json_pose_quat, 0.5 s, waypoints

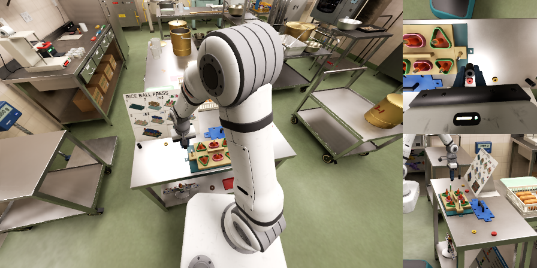R 400 260 131, 0 1 -100, -33 95 0, 20. Camera -1 154 735, 62 3 -78, 5 -100 0
{"arm": {"position": [0.400, 0.260, 0.131], "rotation": [0.002, -0.166, 0.986, 0.003], "gripper": 0.020}}

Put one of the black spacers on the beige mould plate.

{"arm": {"position": [0.393, 0.226, 0.139], "rotation": [0.003, -0.126, 0.992, 0.001], "gripper": 0.017}}
